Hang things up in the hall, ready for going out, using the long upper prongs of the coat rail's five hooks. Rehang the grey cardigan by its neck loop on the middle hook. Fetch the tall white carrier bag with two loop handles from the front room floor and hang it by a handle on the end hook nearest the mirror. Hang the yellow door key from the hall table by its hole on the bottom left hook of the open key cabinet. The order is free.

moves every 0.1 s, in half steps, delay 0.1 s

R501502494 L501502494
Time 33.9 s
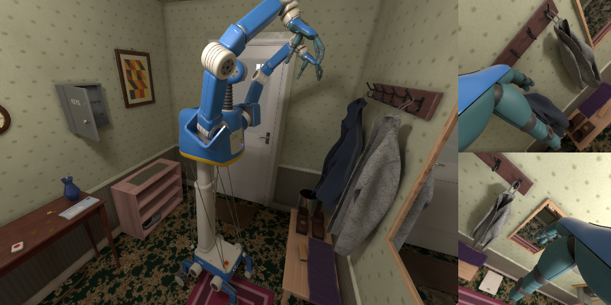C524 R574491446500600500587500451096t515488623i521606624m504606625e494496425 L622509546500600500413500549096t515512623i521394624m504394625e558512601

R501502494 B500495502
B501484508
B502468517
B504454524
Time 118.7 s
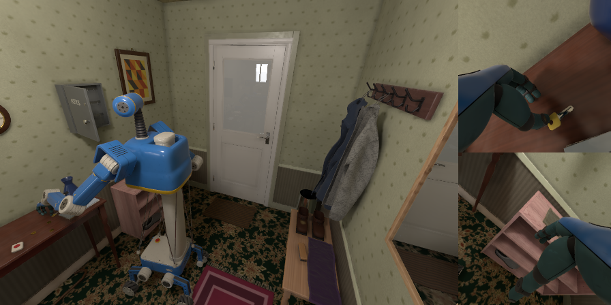C524 R345750603501600504408500539096t515488623i521606624m504606625e443672570 L197739493491600501599509487035t515478624i521428626m504428625e297679444

L506494495
L510492497500500498500t500501500
L516492499502500496500
L522494500502500496500
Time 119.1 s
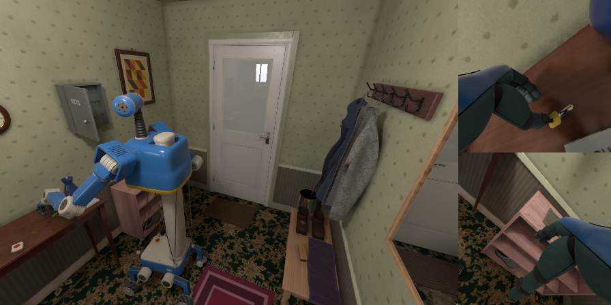C524 R345750603501600504408500539096t515488623i521606624m504606625e443672570 L198737493492600500599508487036t515479625i521428626m504428625e297679443

L526498500500500496500
L524498500500500496500
L518500500
L512500499502500498500
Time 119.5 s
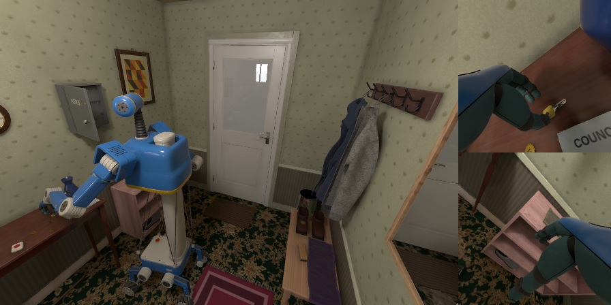C524 R345750603501600504408500539096t515488623i521606624m504606625e443672570 L203737493495600501599505487036t515479625i521428626m504428625e299680441

L508500499
L504500498500500498500
hold
hold
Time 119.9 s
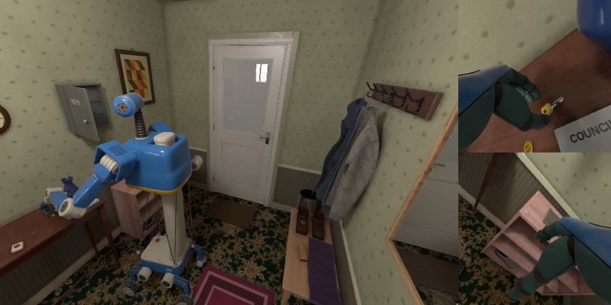C524 R345750603501600504408500539096t515488623i521606624m504606625e443672570 L204737493496600501599504487036t515479625i521428626m504428625e300680441

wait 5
L504502500500502500500
L506506499500504500500
L506510497500504500500
L506514497500504502500
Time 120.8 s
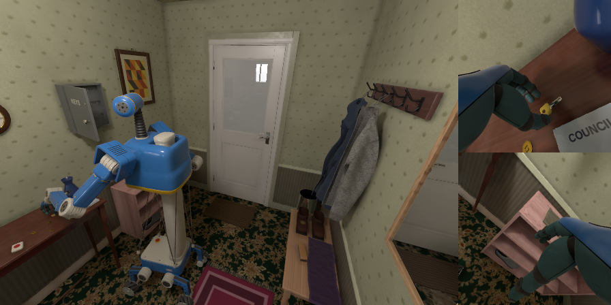C524 R345750603501600504408500539096t515488623i521606624m504606625e443672570 L204737494496600501599504485036t515479625i521428626m504428625e300680441

L506512497500504502500
L504508498
hold
hold
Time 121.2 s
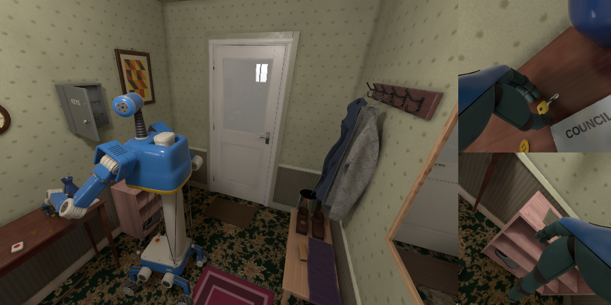C524 R345750603501600504408500539096t515488623i521606624m504606625e443672570 L204739494495600501598505483036t515479625i521428626m504428625e300681440

hold
L502502498
hold
L502504498t500499500
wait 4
Lt501499500
hold
hold
L502502498t500494500i500506500m500505500
hold
Li500506500m500505500
Lt500495500i500506500m500506500
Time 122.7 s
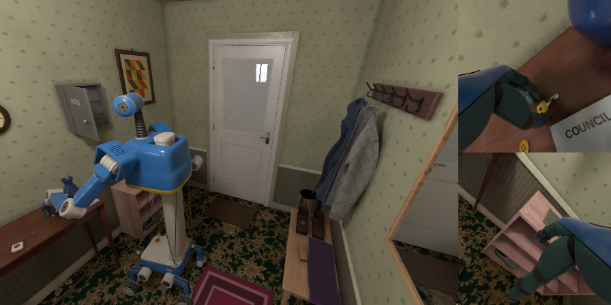C524 R345750603501600504408500539096t515488623i521606624m504606625e443672570 L204739494495600501598505483029t515476625i521433626m504431626e300681441

Lt500495500i500506500m500505500
Lt500495500i500506500m500506500
Lt500495500i500506500m500506500
Lt500494500i500506500m500506500
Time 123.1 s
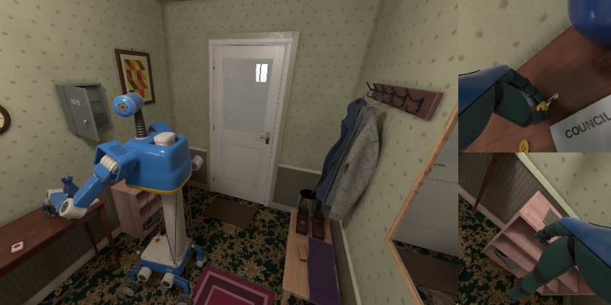C524 R345750603501600504408500539096t515488623i521606624m504606625e443672570 L205739494495600501598505483018t515471625i521440626m504438626e300681441

Lt500494500i500507500m500506500
Lt500494500i500507500m500506500
Lt500493499m500506499
Lt500493500
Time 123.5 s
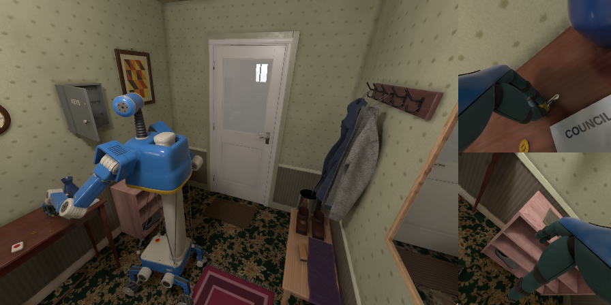C524 R345750603501600504408500539096t515488623i521606624m504606625e443672570 L205739494495600501598505483005t515465625i522446627m504445626e300681441

L502504498t500497499i499505499m500501500
Lt501494498i499505498m500502499
Lt501490496i499507497m500503498
Lt501488496i499508497m500504498
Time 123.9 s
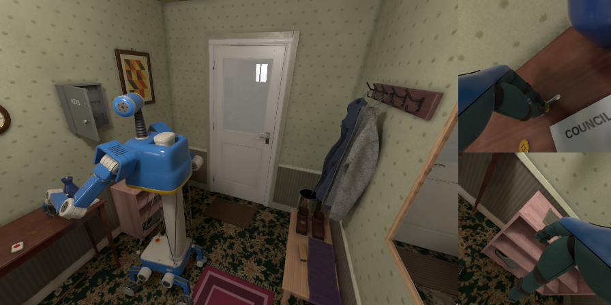C524 R345750603501600504408500539096t515488623i521606624m504606625e443672570 L205739494495600501598505483000t515462625i521451625m504448626e300681441

L502502498
hold
hold
L502502498t502493497i499505498m501500499
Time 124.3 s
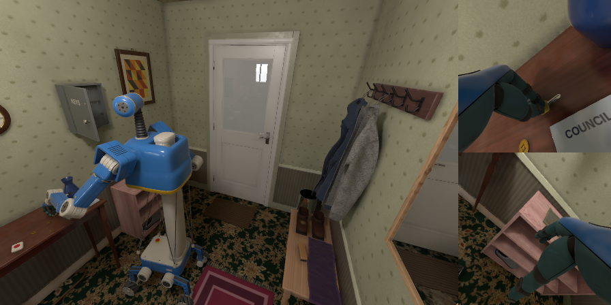C524 R345750603501600504408500539096t515488623i521606624m504606625e443672570 L204740494495600501598505483000t514460624i521452625m504450624e300681441

hold
L502504498t502493498
Lt502494498i500502499m500501500
hold
Lt502492498i500503499
Lt502491497i500503498m500501500
Lt503490497i500504498
L502500498t503489496i499507497m500502499
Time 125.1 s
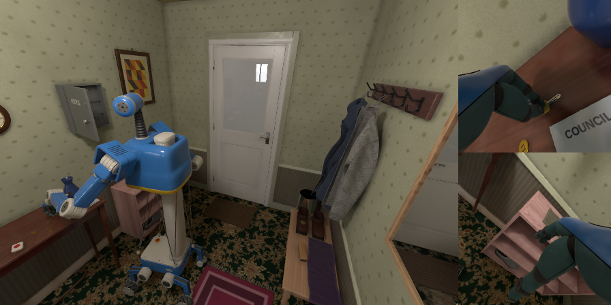C524 R345750603501600504408500539096t515488623i521606624m504606625e443672570 L204740494495600501598505483000t514460624i521453625m505450624e300681441

L502498498
L502494498i499504498
L502488498
L502484496
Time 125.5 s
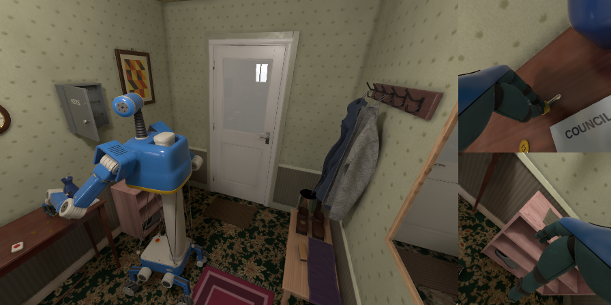C524 R345750603501600504408500539096t515488623i521606624m504606625e443672570 L205739494495600501598505483000t513460624i521454624m504451624e300681440

L502480496
L502474498
L502468498
L502462498t503492498i500502499m500501500
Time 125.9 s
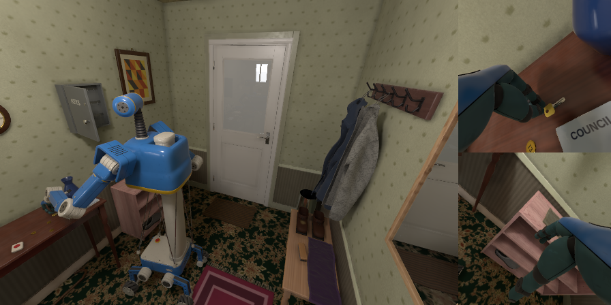C524 R345750603501600504408500539096t515488623i521606624m504606625e443672570 L205734494495600501598505483000t513460624i521454624m504451624e300680439

L502456498t502497499i501498500m500499501
L502464498t502497499
L502482498
Lt501497499i500498500
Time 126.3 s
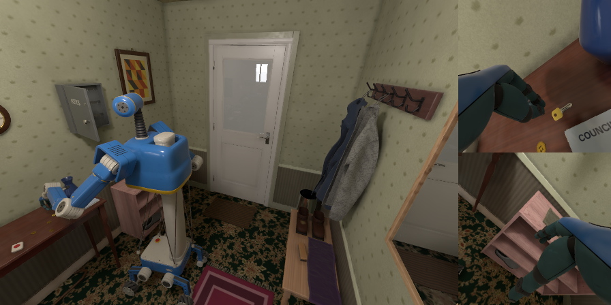C524 R345750603501600504408500539096t515488623i521606624m504606625e443672570 L205727494495600501598505483000t513462624i521453624m504450625e299678437

L500500498
hold
L502502498t501499499i501494501m500498500
L504504498t501507500i502486502m500490501
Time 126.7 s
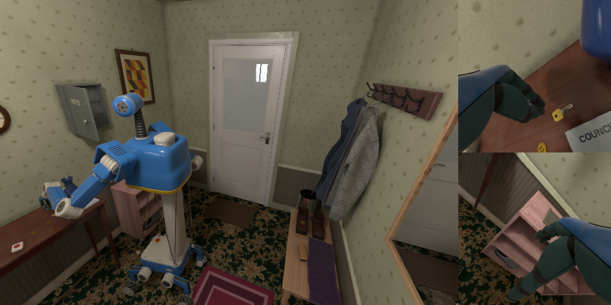C524 R345750603501600504408500539096t515488623i521606624m504606625e443672570 L204726494495600501598505483000t513462624i521453624m504450625e299678437

L504508498t501515501i501478502m500483501
L502512498500502498500t501517501i500482500m500481501
L502514498i499485499m500487500
L502514500
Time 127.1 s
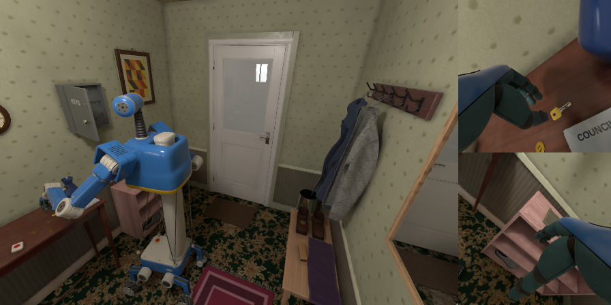C524 R345750603501600504408500539096t515488623i521606624m504606625e443672570 L205728494496600500598504483029t514476625i522433626m504432626e299678437

L504516500500502500500
L504514498
L504514498500502498500t501499500i500501500
L502514498i500501500
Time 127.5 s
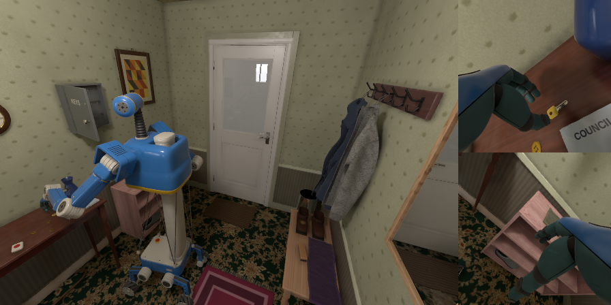C524 R345750603501600504408500539096t515488623i521606624m504606625e443672570 L205731494496600500598504482037t515480625i521427625m504428625e299679438

L502514500
L502514500502502500500
L504516498
L504518498
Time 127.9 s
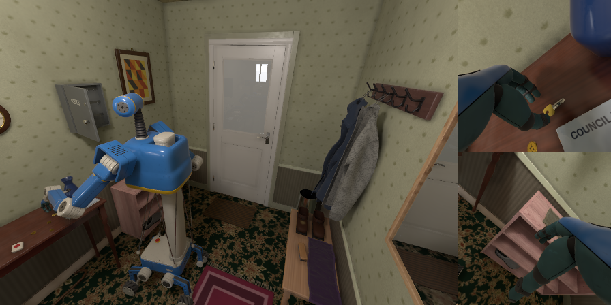C524 R345750603501600504408500539096t515488623i521606624m504606625e443672570 L205734494497600501598503480036t515479625i521428625m504428625e299679439

L504520498
L502522498
L502520498
L502514498
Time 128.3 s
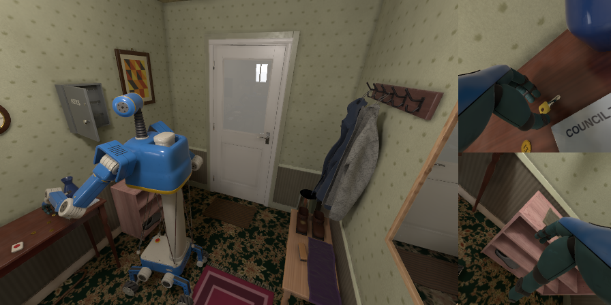C524 R345750603501600504408500539096t515488623i521606624m504606625e443672570 L205738494497600501598503480036t515479625i521428625m504428625e300680440

L502508498
hold
hold
hold
L502504498
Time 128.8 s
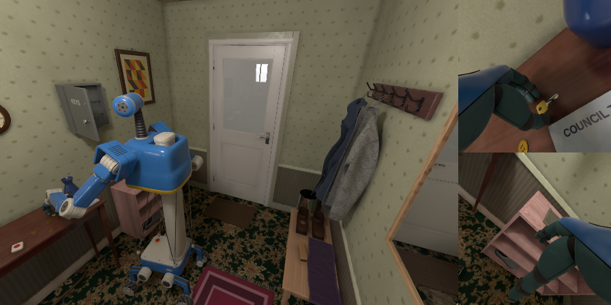C524 R345750603501600504408500539096t515488623i521606624m504606625e443672570 L205740495497600501598503480036t515478625i521428625m504428625e300680441

L502506498
hold
hold
Lt500501500
L502508496
L502508496500500500500
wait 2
Lt500495500i500505500m500505500
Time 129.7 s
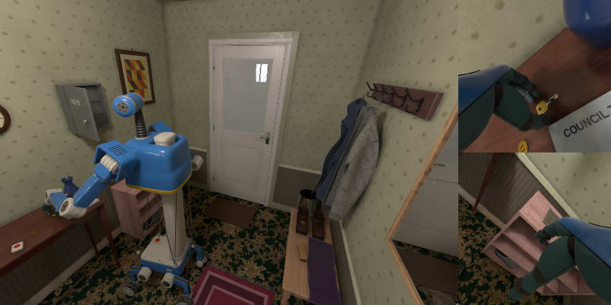C524 R345750603501600504408500539096t515488623i521606624m504606625e443672570 L205740495498600501598502480036t515479624i521428625m504428625e300680441

hold
Li500505500m500505500
Lt500494500i500505500m500505500
Lt500494500i500505500m500505500
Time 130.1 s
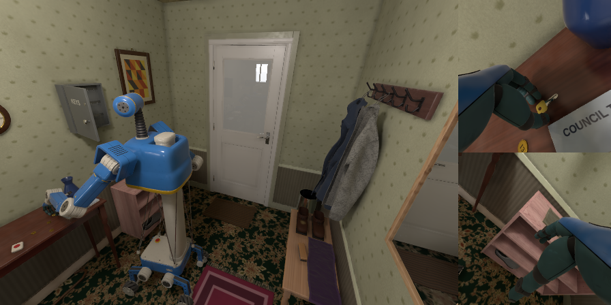C524 R345750603501600504408500539096t515488623i521606624m504606625e443672570 L205740495498600501598502480029t515477625i521433625m504433625e300680441

Lt500494500i500505500m500505500
Lt500493500i500506500m500505500
Lt500493500i500506500m500505500
L500508496t500492499i500506500m500505500
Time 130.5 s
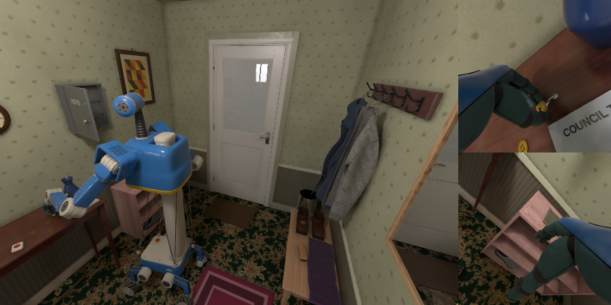C524 R345750603501600504408500539096t515488623i521606624m504606625e443672570 L205739495498600501598502480018t515473625i521440626m504440625e300680441

Lt500491499i500506500m500505500
Lt500492499i500506500m500505500
L502506496t500493500i500505500m500505500
Lt500494500i500501500m500505500
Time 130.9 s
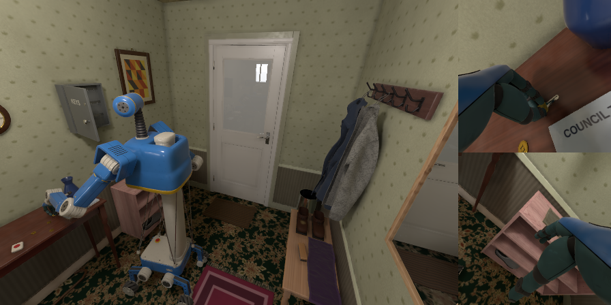C524 R345750603501600504408500539096t515488623i521606624m504606625e443672570 L205740495498600501598503480004t515465625i521447626m504446626e300680441

L504508496t501497499i500504498m500501499
Lt501493497i499506497m500502498
Lt501489495i499508496m500503497
Lt501488496
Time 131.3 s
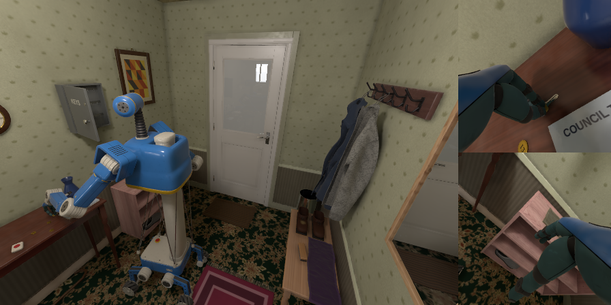C524 R345750603501600504408500539096t515488623i521606624m504606625e443672570 L205740494498600501598503480000t515464624i521454624m504447625e300680441

hold
hold
L502508496
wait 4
L500504498
L502504496
L502502496498498500500
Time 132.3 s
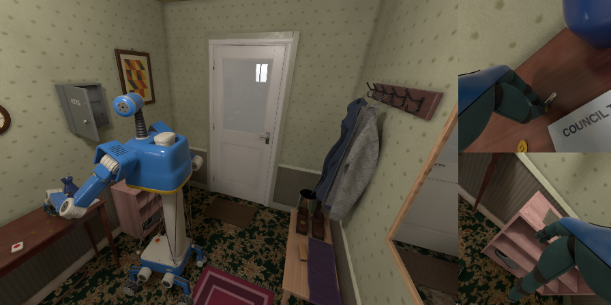C524 R345750603501600504408500539096t515488623i521606624m504606625e443672570 L205740495498600501598503480000t514463624i521454624m504448625e300681441

L502500496498496500500t502490497i500500499
L502500498498492500500t502493498i500499500m500501500
L504500498498490502500t502498499i500494501m500497500
L504500498496488502500t501501500i500489501m500495500
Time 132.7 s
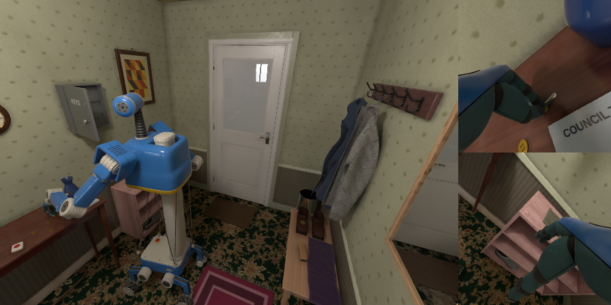C524 R345750603501600504408500539096t515488623i521606624m504606625e443672570 L205740494498600500599502483000t514462624i521454624m504447625e300681442

L504500498496488502500t501502501i501489502
L504502498496488502500i501489501m500497501
L504502496496488502500i501492500
L504504498496490500500
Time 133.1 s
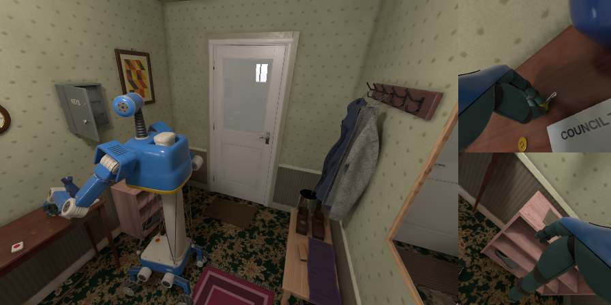C524 R345750603501600504408500539096t515488623i521606624m504606625e443672570 L205739494496600497600504491006t515464625i521444626m504443625e301682443

L504504498498494500500i500496500
L502502498i500498500
L502502496
hold
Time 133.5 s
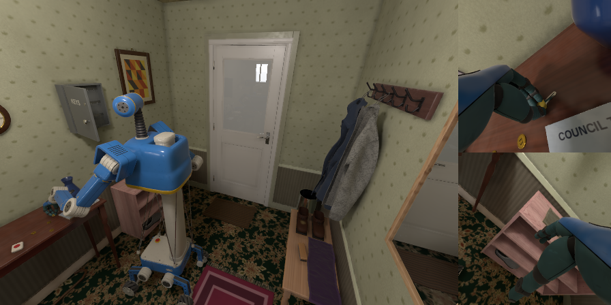C524 R345750603501600504408500539096t515488623i521606624m504606625e443672570 L206739494496600495600504496009t515465625i521440625m504442626e301683445

Li500500501
Li500501501
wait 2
Li500501500
hold
Li499501500
L502500498
L500498496498498500500i500501500
L498498496498494500500i500501500
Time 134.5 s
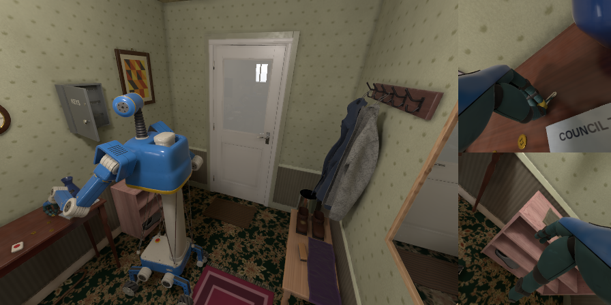C524 R345750603501600504408500539096t515488623i521606624m504606625e443672570 L206739494496600495600504496008t515465625i521442626m504442626e301683445

L496500496500494500500
L498502498
L500504498500498502500
L500504498500498502500
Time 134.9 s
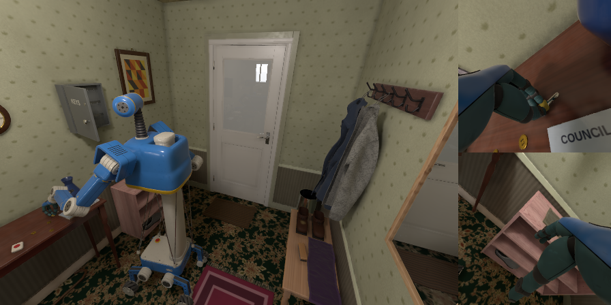C524 R345750603501600504408500539096t515488623i521606624m504606625e443672570 L205739494496600494600504499007t515465625i521443626m504442626e300683446

L502504498
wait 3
Lt501499499
hold
L502504498
L502504498
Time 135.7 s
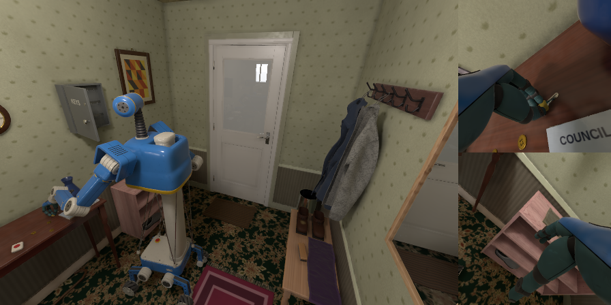C524 R345750603501600504408500539096t515488623i521606624m504606625e443672570 L205740494495600494600505500006t515464624i521443626m504442626e300683446

L502504498i501499500
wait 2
L502500498t500501501i500498500
L502498498
L500496498500500498500
L500494498500500496500t500506500i500496500m500495500
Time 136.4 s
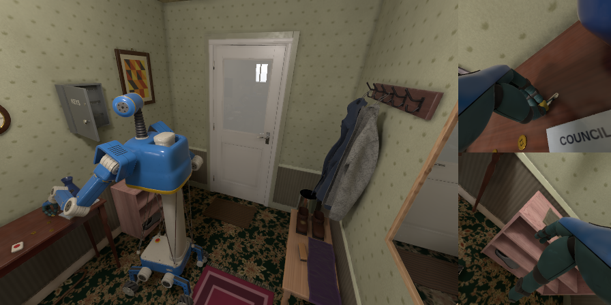C524 R345750603501600504408500539096t515488623i521606624m504606625e443672570 L205739494496600494600504500007t515464625i521441625m504442626e300683446

L500494498500500496500t500505500
L500498498499500494500
L498500498499500492500t500501500m500499500
L498500500499500492500
